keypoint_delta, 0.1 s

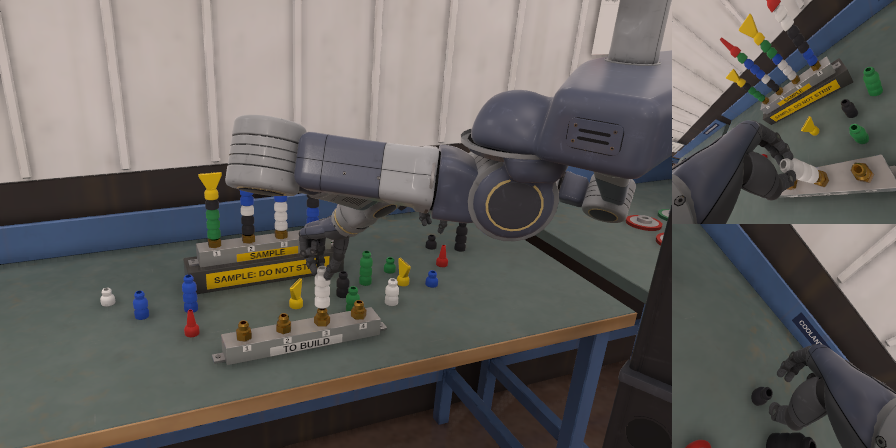R 278 637 1476, 4 99 13, -54 -8 84, 38, tips 15 20 124, 24 73 125, 7 74 125, -10 40 66, -21 39 60. L -14 545 1029, -13 99 0, 64 9 -76, 12, tips 15 -32 124, 23 -59 125, 6 -59 125, -10 -43 56, -22 -42 51. Base. Camera 1555, 1 40 92, 100 -2 0

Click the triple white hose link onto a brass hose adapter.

R500500500498500504502500496t500500500i500500500m500500500r500500500l500500500 L501504500492499510507501492t502482494i498509497m500510495r500500500l500500500 B500500500
